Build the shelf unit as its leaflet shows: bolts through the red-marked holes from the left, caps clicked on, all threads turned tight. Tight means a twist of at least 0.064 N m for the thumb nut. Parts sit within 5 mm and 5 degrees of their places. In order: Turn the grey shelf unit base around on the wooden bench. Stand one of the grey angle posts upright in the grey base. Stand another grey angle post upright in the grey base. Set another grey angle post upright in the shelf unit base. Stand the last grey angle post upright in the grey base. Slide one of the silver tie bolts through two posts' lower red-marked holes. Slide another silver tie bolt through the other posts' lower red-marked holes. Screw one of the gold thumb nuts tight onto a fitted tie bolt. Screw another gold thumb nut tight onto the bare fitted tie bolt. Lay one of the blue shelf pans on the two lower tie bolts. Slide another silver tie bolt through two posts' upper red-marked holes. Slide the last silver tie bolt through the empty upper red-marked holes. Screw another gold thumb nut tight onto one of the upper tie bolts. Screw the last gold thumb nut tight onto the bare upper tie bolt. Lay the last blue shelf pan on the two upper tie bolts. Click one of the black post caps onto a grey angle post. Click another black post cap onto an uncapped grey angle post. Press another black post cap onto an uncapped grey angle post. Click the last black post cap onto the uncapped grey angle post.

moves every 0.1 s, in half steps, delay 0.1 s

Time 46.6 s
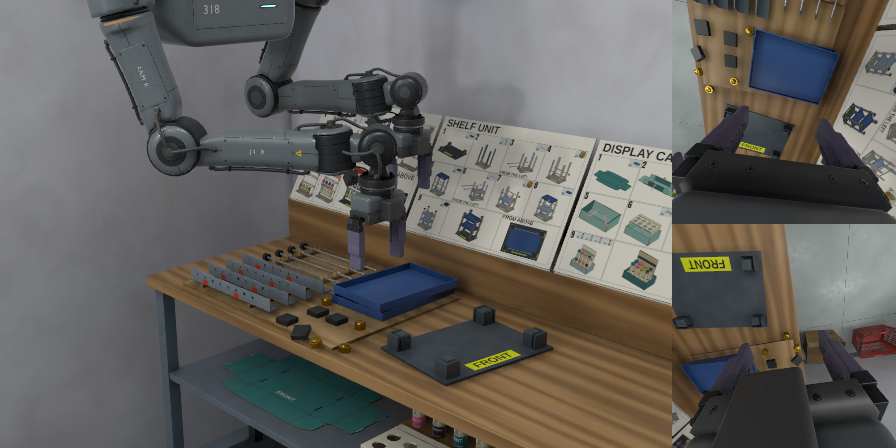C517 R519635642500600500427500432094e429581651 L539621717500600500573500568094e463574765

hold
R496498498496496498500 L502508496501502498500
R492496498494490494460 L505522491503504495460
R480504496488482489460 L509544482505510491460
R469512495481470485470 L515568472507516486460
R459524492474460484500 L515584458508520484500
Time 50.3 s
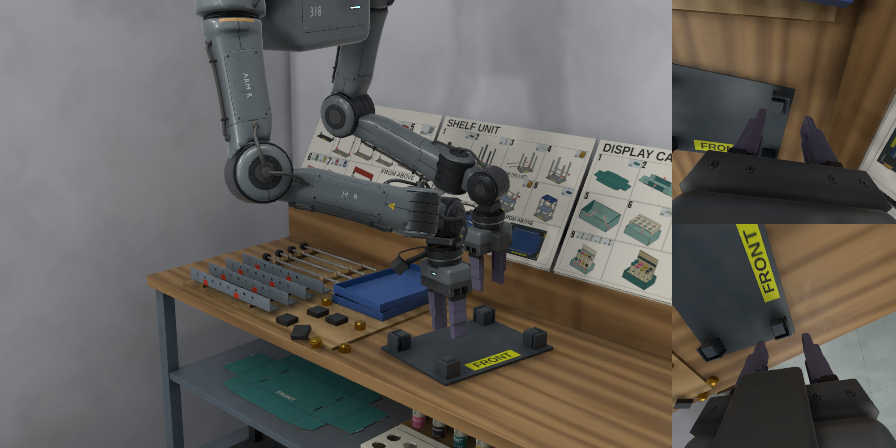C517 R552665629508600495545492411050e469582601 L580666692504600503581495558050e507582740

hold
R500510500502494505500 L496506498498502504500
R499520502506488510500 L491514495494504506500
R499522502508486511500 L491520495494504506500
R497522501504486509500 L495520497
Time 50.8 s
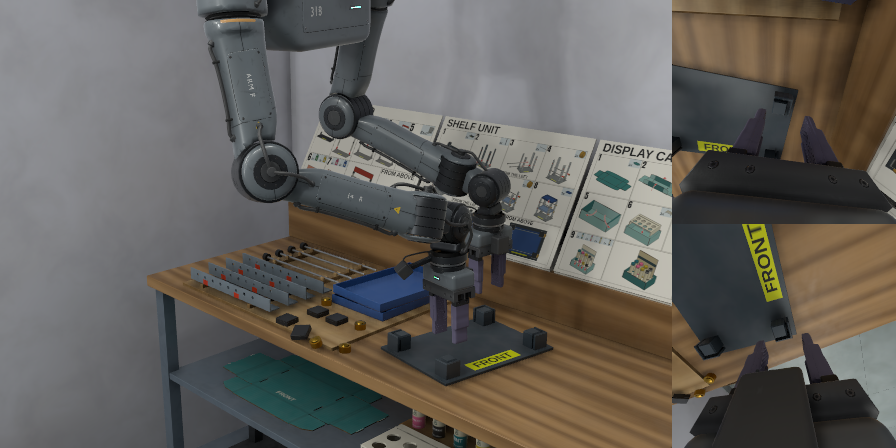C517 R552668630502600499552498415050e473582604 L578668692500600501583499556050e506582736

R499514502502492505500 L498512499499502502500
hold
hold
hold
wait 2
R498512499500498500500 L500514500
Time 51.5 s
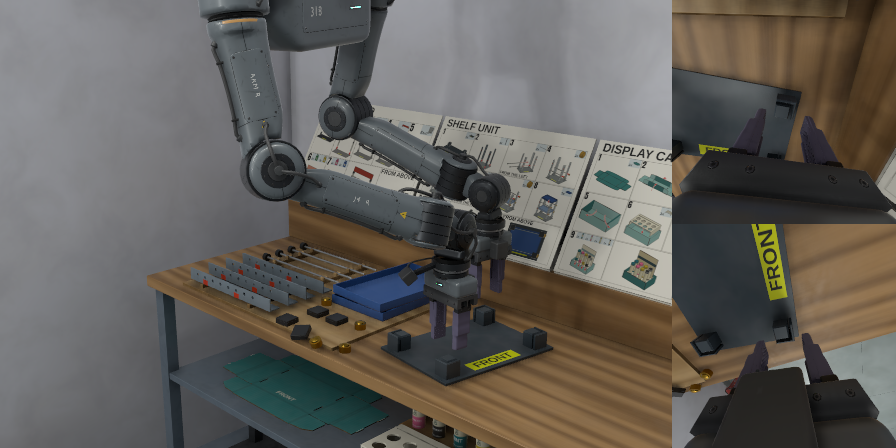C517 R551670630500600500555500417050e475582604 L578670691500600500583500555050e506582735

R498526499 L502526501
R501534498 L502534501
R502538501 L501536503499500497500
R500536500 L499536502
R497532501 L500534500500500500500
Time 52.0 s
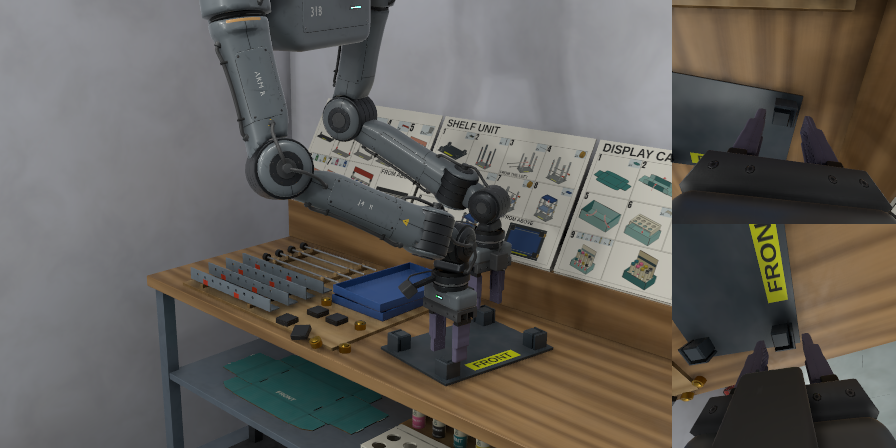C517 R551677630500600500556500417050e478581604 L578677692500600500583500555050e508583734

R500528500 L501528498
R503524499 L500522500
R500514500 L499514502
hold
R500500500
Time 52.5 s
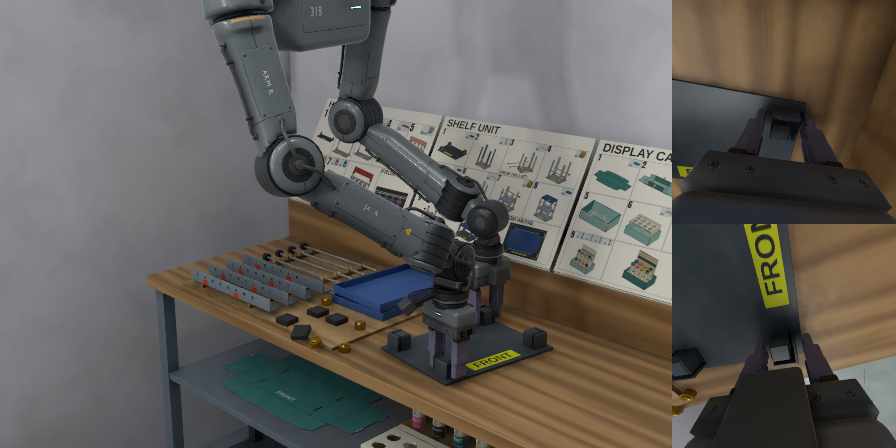C517 R551684630500600500556500417050e482581605 L578684692500600500583500555050e511583733

R500500500500500500460 L500500500500500500460
R500500500500500500460 L500500500500500500460
R500500500500500500460 L500500500500500500460
hold
R500500500500500500463 L499500502500500500460
L500500500500500500490
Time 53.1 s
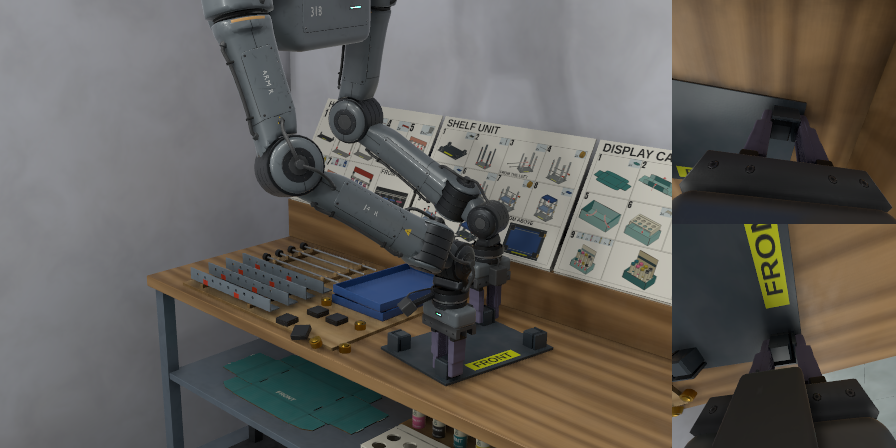C517 R551684630500600500556500417033e482581605 L578684692501600500583500555033e511583733

L500500500500500500490
L500500500500500500490
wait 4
R497498501500502500500 L501498498500502500500
R494496499500504500500 L503496495500504500500
R487496500500510500500 L507496490500510500500
R480496499500514500500 L513496484500514500500
R476496499500518500500 L517496477500518500500
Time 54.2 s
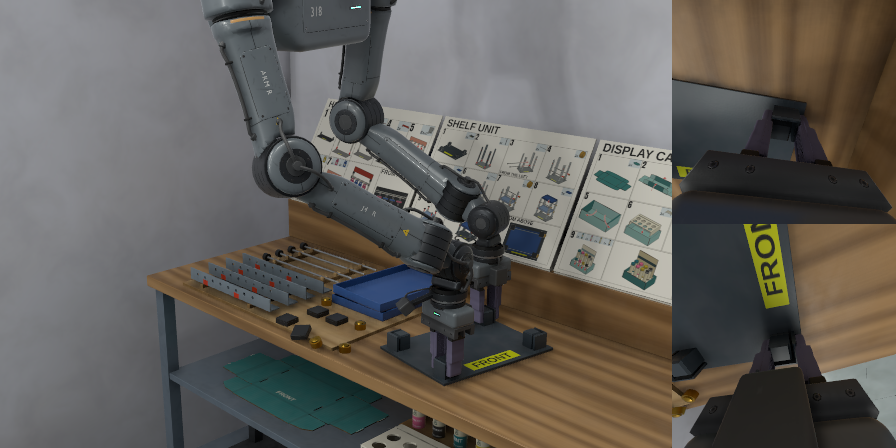C517 R550684630500600500553500415033e480581605 L579684691500600500585500553033e512584732

R474496498500522500500 L522496471498522499500
R470496498499526502500 L524496463498526499500
R469496499499528502500 L526496459498530499500
R469496504499530502500 L527494458498532499500
R466496505499534502500 L529494450496534498500
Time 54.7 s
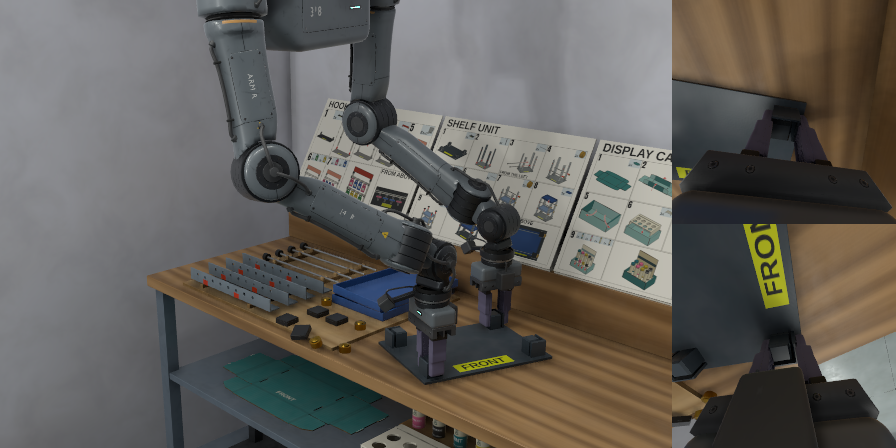C517 R543684631501600500536500407033e471583605 L583684686499600501593500536033e520584731

R466496509500536500500 L527494449496536498500
R467496516500538500500 L527494449496538498500
R467496519500538500500 L524494447497540501500
R469494524500540500500 L522494446498540499500
R472496524500540500500 L520494441496540498500
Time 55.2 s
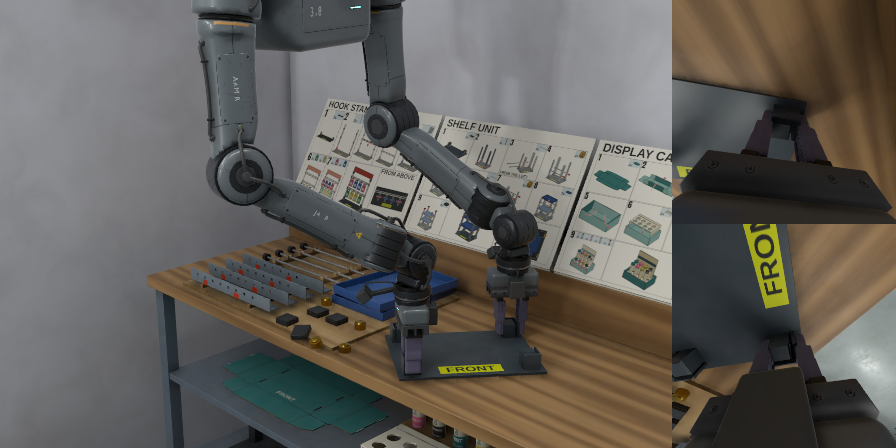C517 R534684634501600500504500400033e460584608 L589684673499600501600501504033e532585726

R475496525500540500500 L518494440498540499500
R480494530500540500500 L517494437498540499500
R484496535499540502500 L512494443498540499500
R488494536502538501500 L511494445498538499500
R488494535502536501500 L508494443497538501500
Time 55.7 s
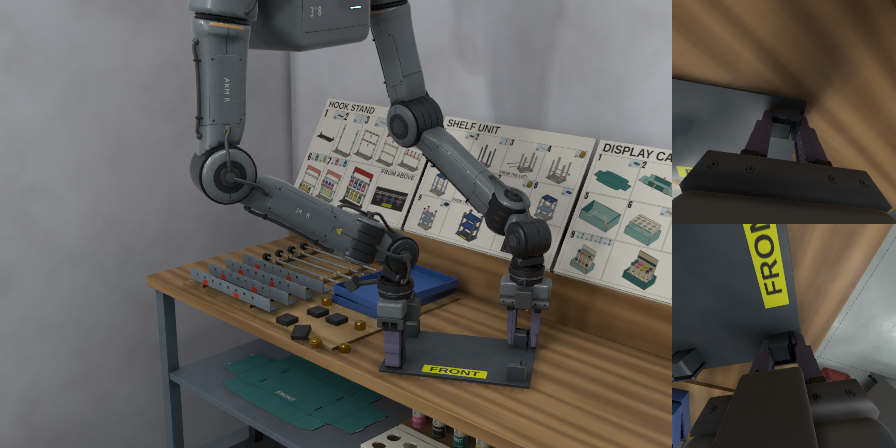C517 R528684642501600500469500405033e454585614 L593684659500600501595500469033e543582717

R495494536500536500500 L505492448497536501500
R497494535502534501500 L503492452498534499500
R499494536502532501500 L500494457498534499500
R505494537502528501500 L502494467498530499500
R507494533502526501500 L502492471498526499500
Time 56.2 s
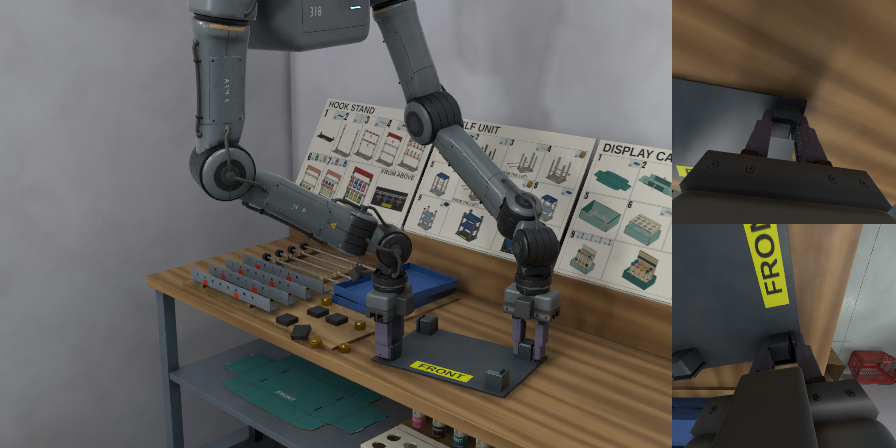C517 R526684651501600499440500420033e453585622 L593684646500600500580500440033e551579707

R504494527502522501500 L497492471498524499500
R504494522502518501500 L499492477498520499500
R507494522502516501500 L502494483497516501500
R507496517502512501500 L504494488497512501500
R504498509 L503496490498508499500
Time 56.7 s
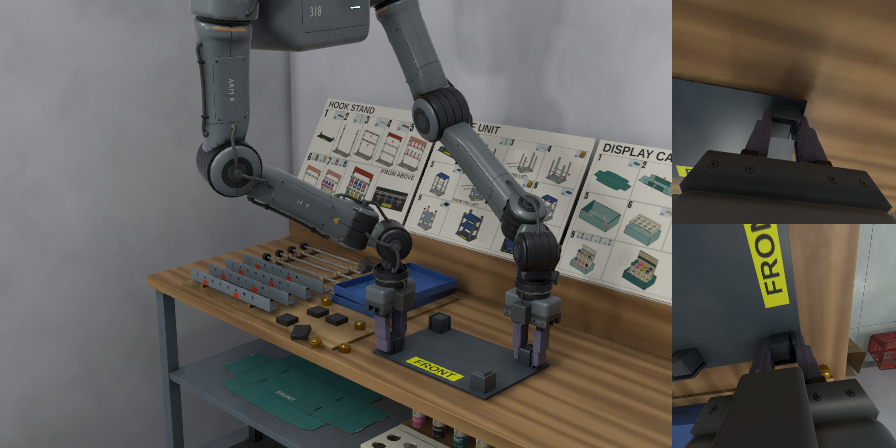C517 R527684658500600499426500433033e455584627 L592684640500600500567500426033e554576702

R503498504502504501500
R503498504
hold
hold
R503498504502502501515 L504498497500502500515
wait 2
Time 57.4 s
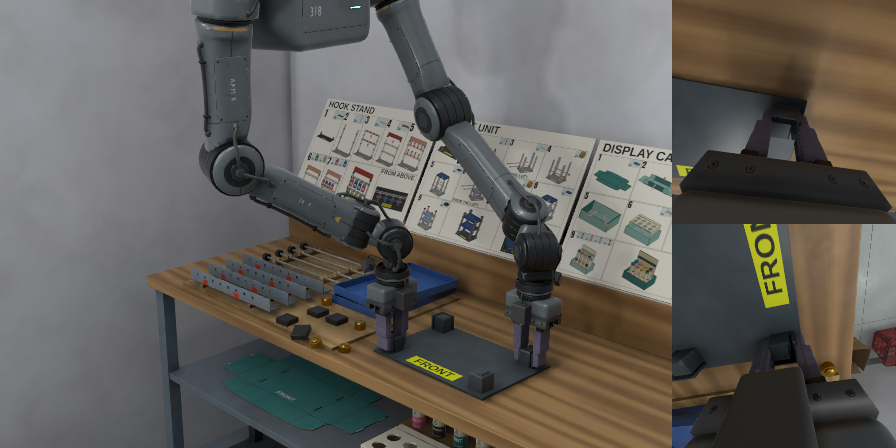C517 R527684659500600500424500435033e456584628 L592684640500600500565500424033e555576701

hold
L503498499
hold
R498494499 L496494503
R500480500 L499480502
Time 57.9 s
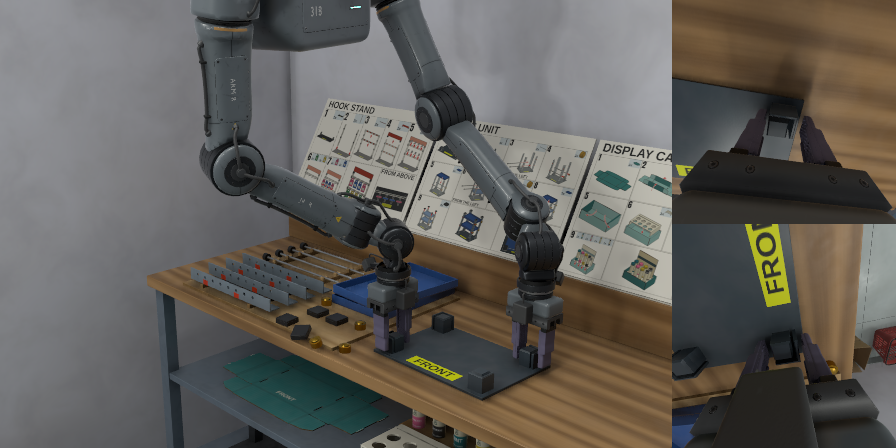C517 R527684659500600500424500435048e456584629 L592684639500600500565500424048e555576700

R500462500 L499462502
R500444500e481502472 L499444502
R498442499e484502471 L500442500
R499454497 L502456501
R500472500 L501474503
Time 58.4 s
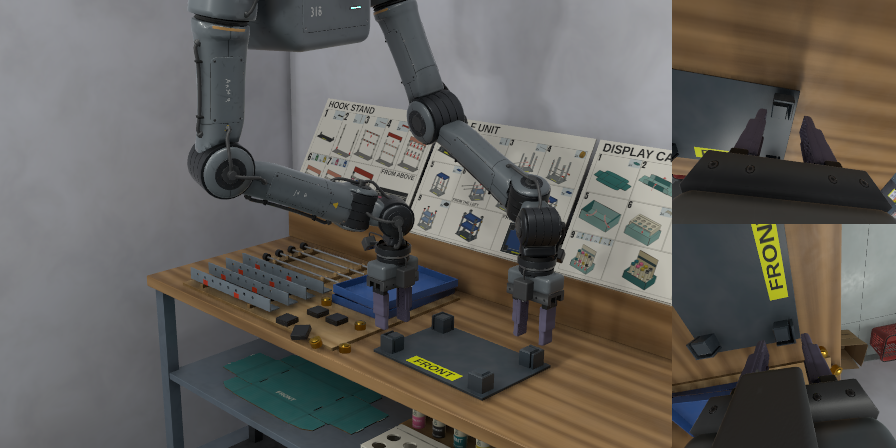C517 R527671659500600500424500435048e452584624 L592671639500600500565500424048e552579708

R500490500 L499490502
hold
hold
hold
R506488497498500499500 L500490500495508497500
R510474494 L503482504490516497484e485508528
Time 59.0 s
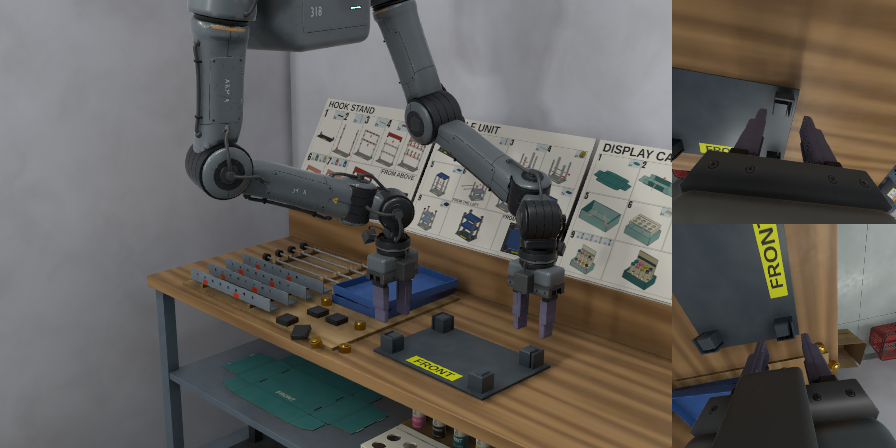C517 R527669659500600500424500435048e451584623 L592669639500600500565500424048e551579709

R516458491496498498500 L507478517486526493500
R521450486496498498500 L507478529480536487500
R520456488497498496500 L507484542476544485500
R513470493 L504490552475548482500
R505486496 L502494560475548478500
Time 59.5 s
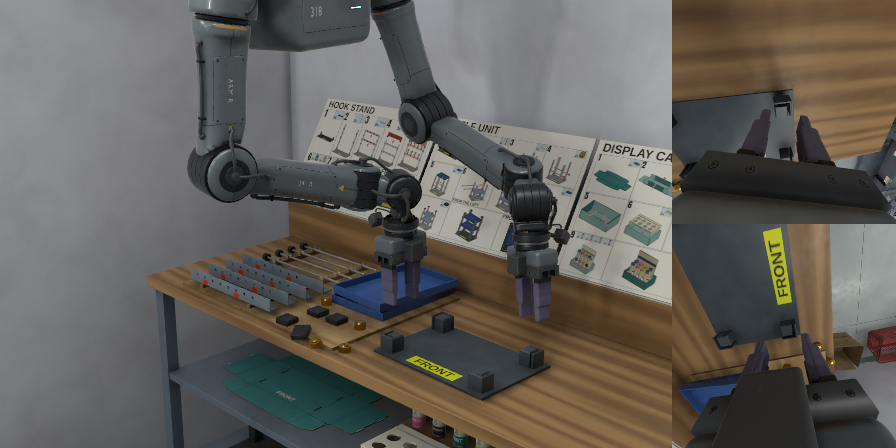C517 R532658656502600498425500434048e453585617 L594664645507598483539482410032e549581726

L499496565476546476500
L497498566479544475500e499468608
R500500500 L495500561481538476500
L496500546485528481500
L498500530490518488500
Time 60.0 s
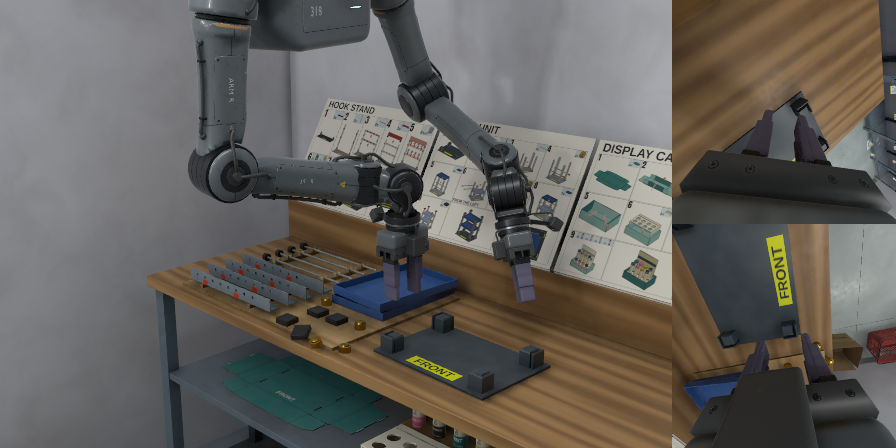C517 R532657656503600498425500434048e453585616 L593663662515590459493460409032e550574756

L500500513497508494500
L498500504
R500500500
hold
B499500500
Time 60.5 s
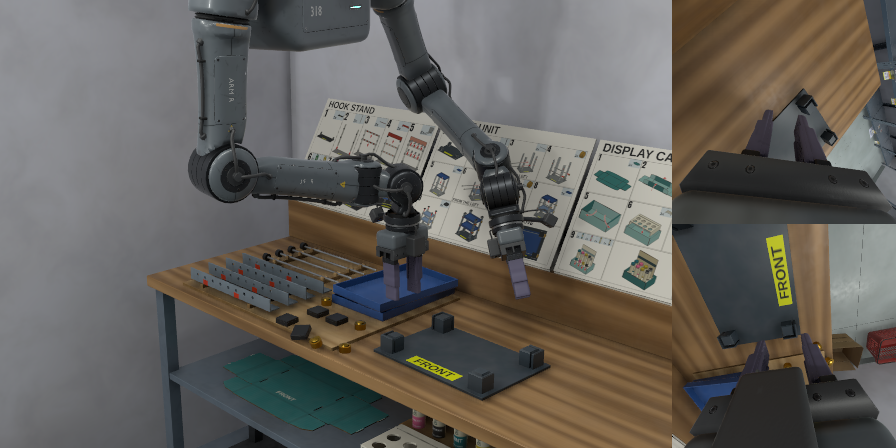C517 R532657656503600497425500434048e453585616 L593662666517587454483457411032e549571762

B496498502
B489496505
B482493509
B475489513
B468486517
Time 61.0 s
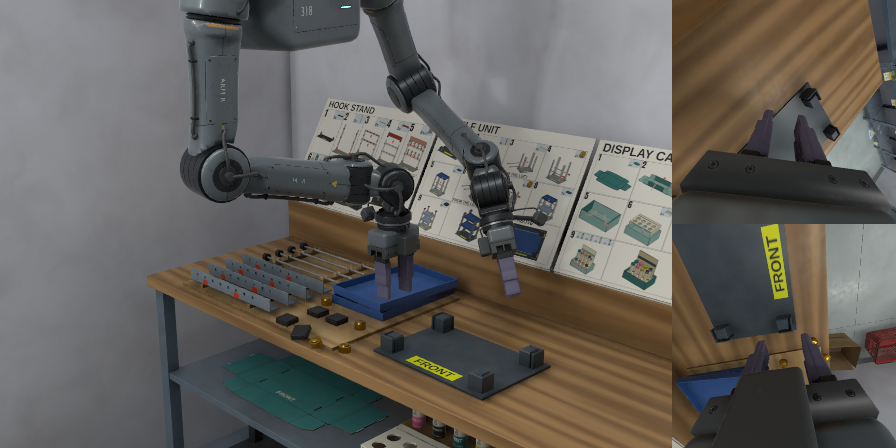C517 R527657658503600498426500432048e450585617 L587662670518587455485457411032e543571763

B461484520
B455481523
B451479525
B447477528
B443475530
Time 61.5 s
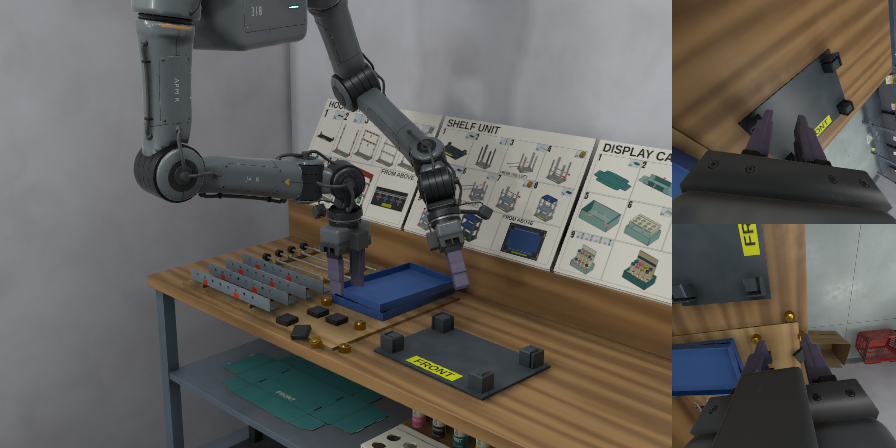C517 R499657666503600498433500426048e425585617 L558662683522587457493457410032e503571773

B440474531
B438473532
B437473533
B437472533
B438472533
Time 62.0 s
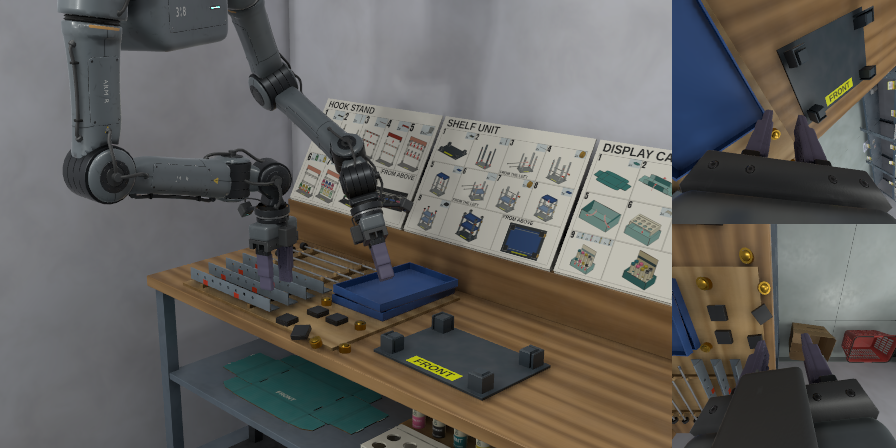C517 R463657672503600498443500418048e396585615 L519662697528587460505457410032e454571779

B439473532
B441475530
B444476529
B448478527
B453480524
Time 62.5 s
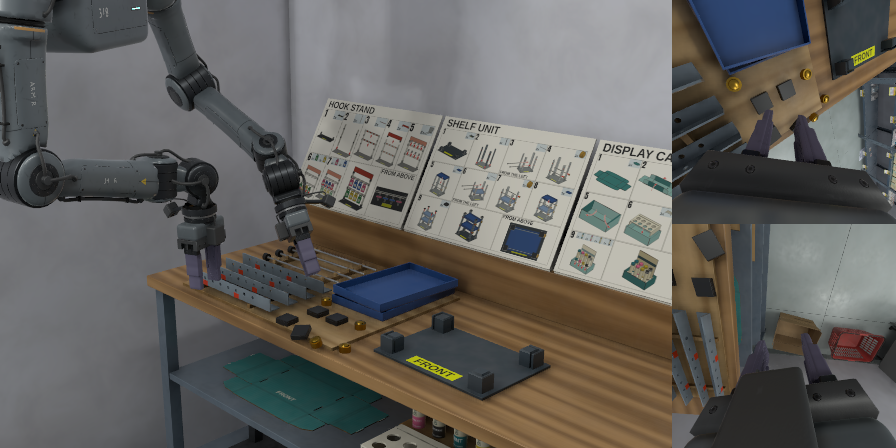C517 R431657674503600498452500412048e373585610 L484662704532587463514457411032e415571779

B459482522
B464485519
B471488515
B478491512
B485494508
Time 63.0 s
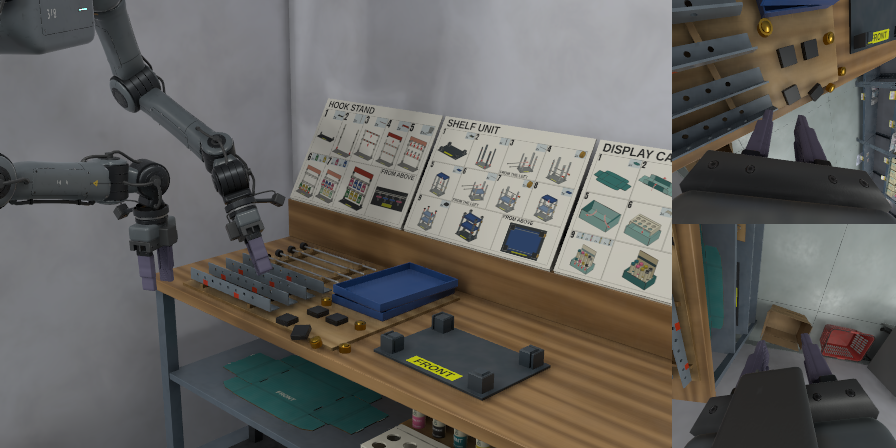C517 R408657673503600499459500409048e353585604 L459663708535587465521457412032e380571776

B492497504
hold
hold
hold
hold
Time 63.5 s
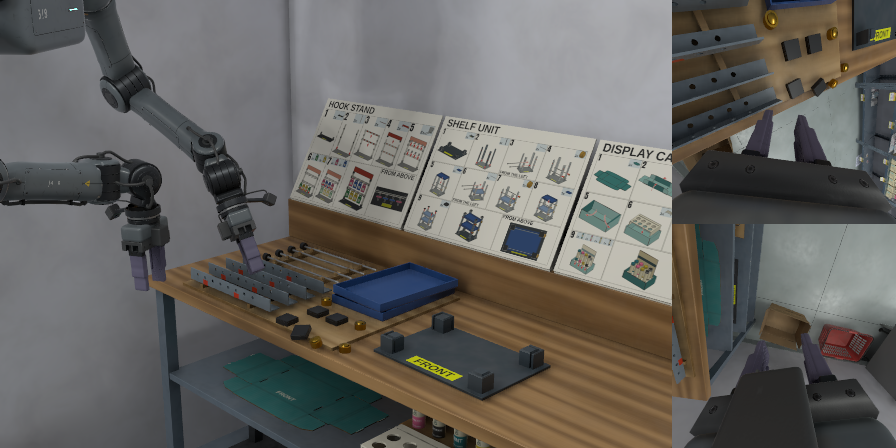C517 R407657673503600499460500408048e352585604 L457662708535587466522457412032e377571776

hold
L494500511498506495500
L486500522499514488500
L472502540500524478500
L463500553499532468500
L453500563498536461500
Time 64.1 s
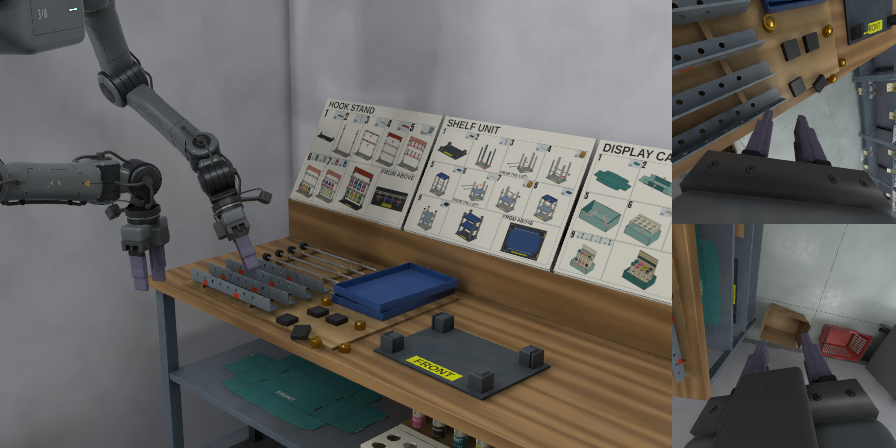C517 R407657673503600499460500408048e352585604 L454663712539584462508455411032e374568782

L448498568498538456500
L444500568501536455500
L441500568502534454500
L439500568503532452500
L439500565504530450500
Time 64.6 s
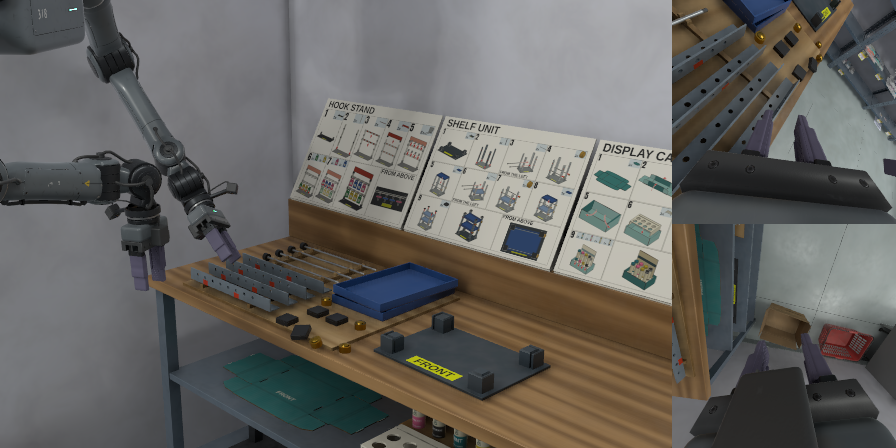C517 R407657673503600499460500408048e352585604 L438662733554562444456465418032e363554795

L439502560505528448500
L443506556505524448500
L456516540504518454500
L472526524503512463500
L486534509501506480500
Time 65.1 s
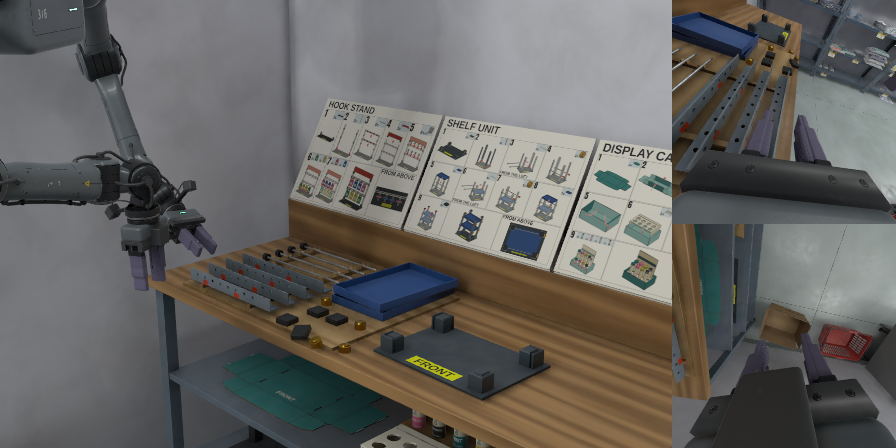C517 R406657673503600499460500408048e352585604 L424663747563540433429493430032e359558792

L495534502499502493500
L503520499
hold
L499502502
hold
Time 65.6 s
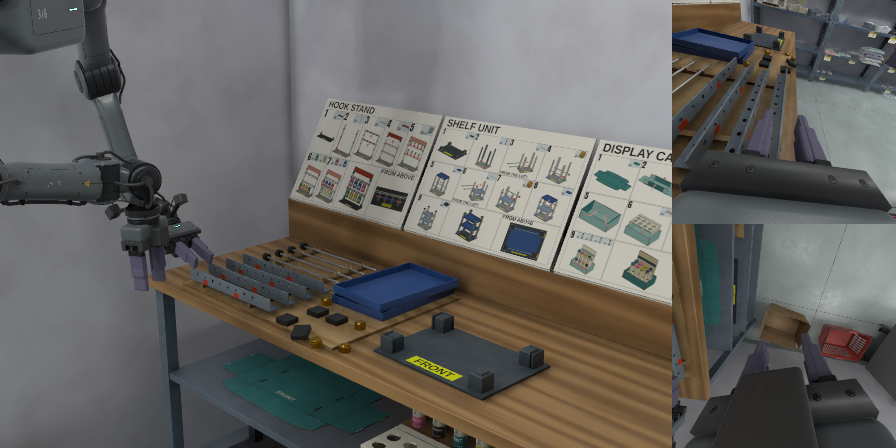C517 R407657673503600499460500408048e352585604 L422670748564534431427500432032e360566783

hold
L500512500
L499524502501500503500
L500530500
L499530502
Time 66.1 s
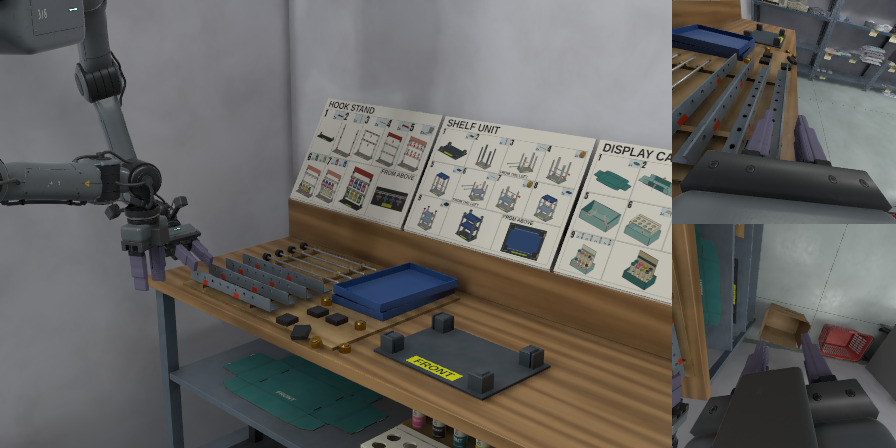C517 R407657673503600499460500408048e352585604 L422672748564534431427500432032e361568781

L500528500
L500524500
L500514500
hold
hold
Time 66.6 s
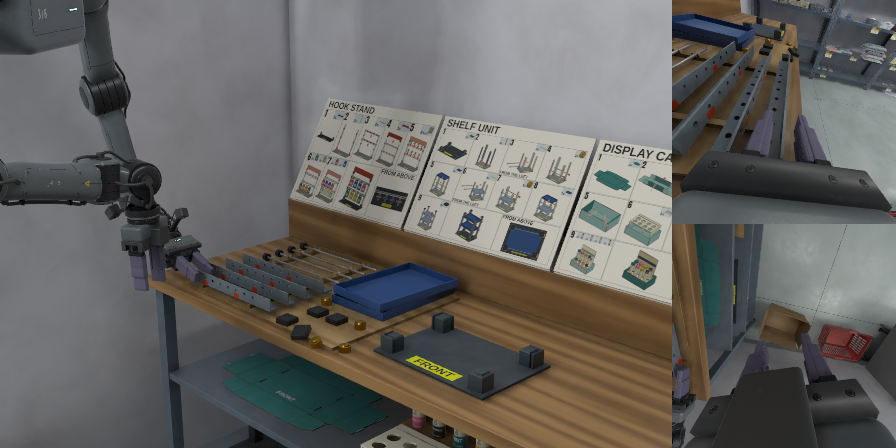C517 R407657673503600499460500408048e352585604 L422679748564535431427500432032e365574772

hold
L500500500500500500468
hold
hold
hold
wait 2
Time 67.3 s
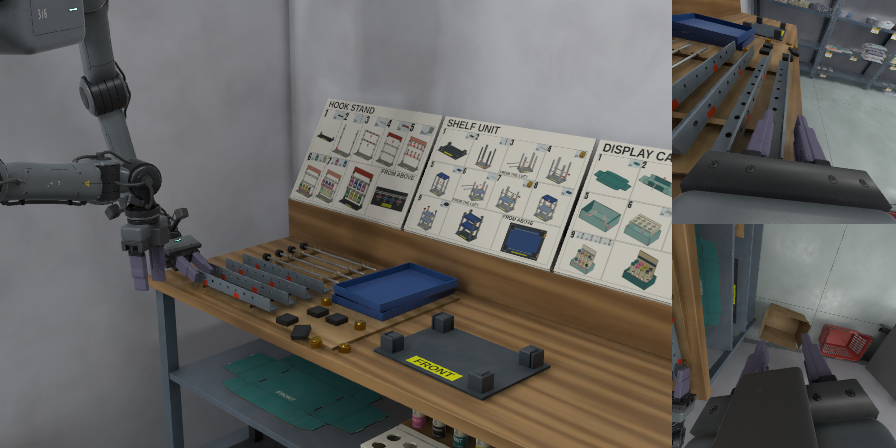C517 R407657673503600499460500408048e352585604 L422679748564535431427500432024e365573773

hold
hold
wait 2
L502484501504500505500
L502466501511500510500
L504450502517500516500
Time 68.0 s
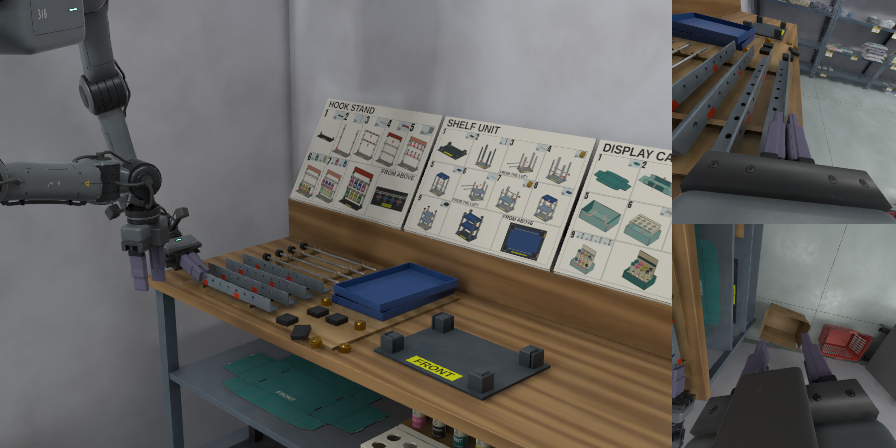C517 R407657673503600499460500408048e352585604 L422678748564537432427499432007e364571776

L506440494518502517500
L507434490519502519500e521406588
L512426486522500523500e537400580
L519416481527500526500
L525414470530500529500
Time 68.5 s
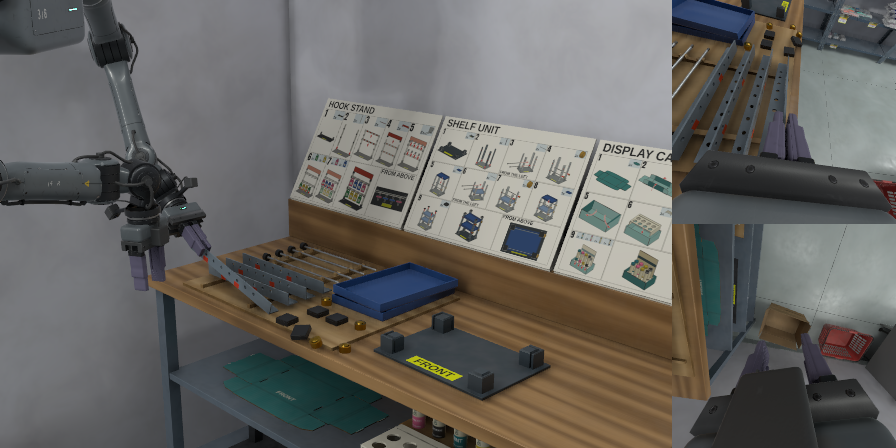C517 R407657673503600499460500408048e352585604 L424661747554561442427500431007e366546802

L530414464531500532500
L532414460530502529500
L535414460529502527500
L534410461524500524500
L531406467519500519500
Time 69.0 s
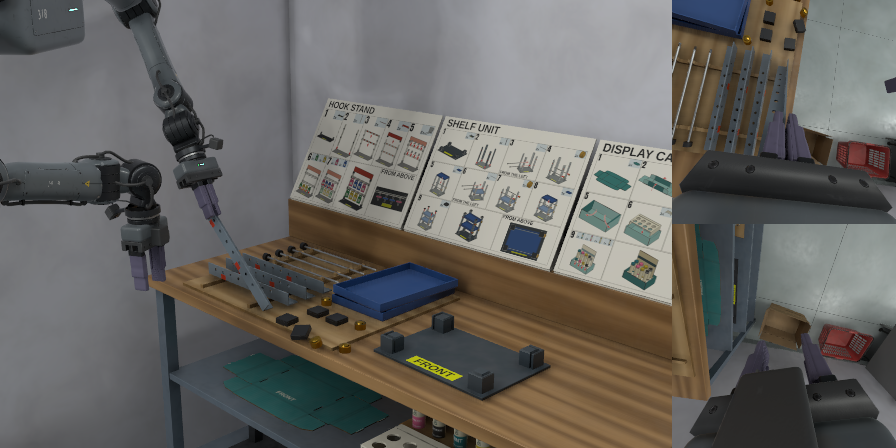C517 R407657673503600499460500408048e352585604 L432638738533588465427500431007e380526811

L527404474515500515500
L524408476510494512500
L533436484500474509500
L548470487489452508500
L561488483484442505500
